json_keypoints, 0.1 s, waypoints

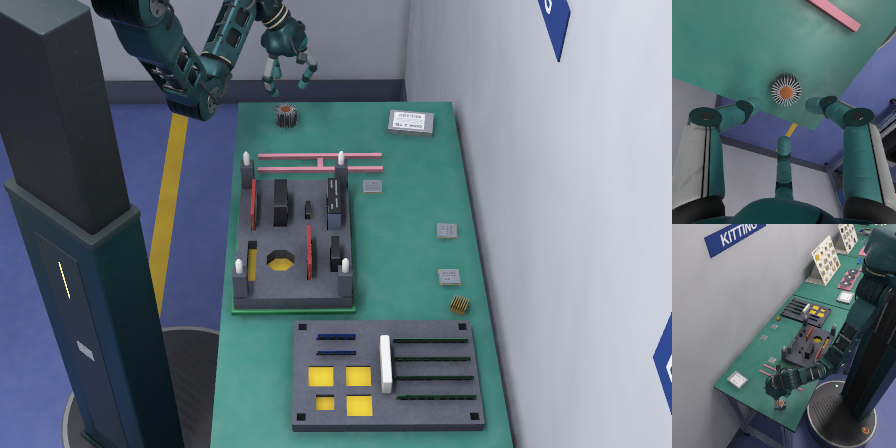R 493 47 105, -1 0 -100, -58 82 1, 59, tips 0 -38 153, 33 19 153, -33 19 153. Base. Camera -749 -1079 1351, 55 43 -71, 63 -78 1
{"arm": {"points": [494.3, 46.4, 224.5, 515.7, 14.5, 104.1, 470.1, 79.4, 105.0], "thumb": [0.0, -38.4, 152.9], "index": [32.6, 18.8, 152.8], "middle": [-32.8, 18.9, 152.8]}, "base": [0.0, 0.0, 0.000]}

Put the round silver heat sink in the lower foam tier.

{"arm": {"points": [487.8, 41.4, 185.5, 513.1, 10.7, 65.3, 461.1, 72.7, 65.7], "thumb": [0.0, -39.2, 152.9], "index": [33.6, 19.5, 152.7], "middle": [-34.2, 19.2, 152.7]}, "base": [0.1, 0.0, 0.000]}
